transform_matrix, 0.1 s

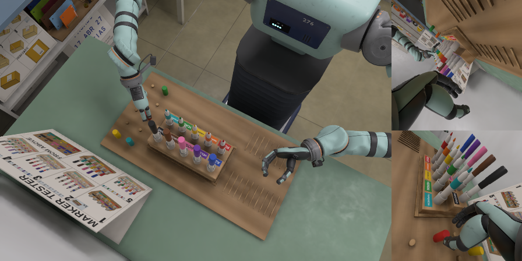R 528 -276 77, 0 -1 -100, 67 74 0, 30, tips 13 18 105, 18 61 106, 4 61 105. L 518 168 148, 100 0 1, 0 100 7, 26, tips 13 -20 105, 18 -59 105, 4 -59 106. Base. Camera 747 77 922, -28 -20 -94, -54 84 -2
right matrix: -0.740 0.673 0.000 0.528 0.673 0.740 -0.006 -0.276 -0.004 -0.004 -1.000 0.077; gripper: 0.030; thumb: 0.013 0.018 0.105; index: 0.018 0.061 0.106; middle: 0.004 0.061 0.105
left matrix: 0.014 0.000 1.000 0.518 0.069 0.998 -0.001 0.168 -0.997 0.069 0.014 0.148; gripper: 0.026; thumb: 0.013 -0.020 0.105; index: 0.018 -0.059 0.105; middle: 0.004 -0.059 0.106
base: 0.000 0.000 0.000

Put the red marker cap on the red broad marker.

right matrix: -0.746 0.666 -0.001 0.527 0.666 0.746 -0.005 -0.276 -0.003 -0.005 -1.000 0.073; thumb: 0.013 0.019 0.104; index: 0.017 0.060 0.106
left matrix: 0.014 -0.001 1.000 0.518 0.070 0.998 0.000 0.168 -0.997 0.070 0.014 0.148; gripper: 0.027
